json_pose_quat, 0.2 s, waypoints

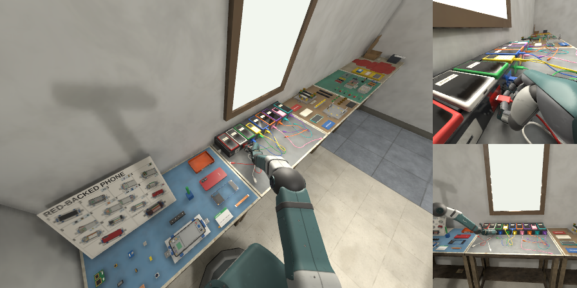R 558 612 18, -5 73 -68, 100 8 2, 2, tips 15 35 106, 18 59 111, 7 45 63. Base. Head 52 50. Camera -12 233 826, 40 51 -77, 79 -62 0
{"arm": {"position": [0.558, 0.612, 0.018], "rotation": [0.288, -0.620, -0.675, -0.277], "gripper": 0.002, "thumb": [0.015, 0.035, 0.106], "index": [0.018, 0.059, 0.111], "middle": [0.007, 0.045, 0.063]}, "base": [0.000, 0.000, 0.000], "head": [0.908, 0.873]}

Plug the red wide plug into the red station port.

{"arm": {"position": [0.560, 0.613, 0.018], "rotation": [0.285, -0.619, -0.677, -0.280], "gripper": 0.000, "thumb": [0.015, 0.038, 0.104], "index": [0.019, 0.055, 0.109], "middle": [0.007, 0.045, 0.062]}}
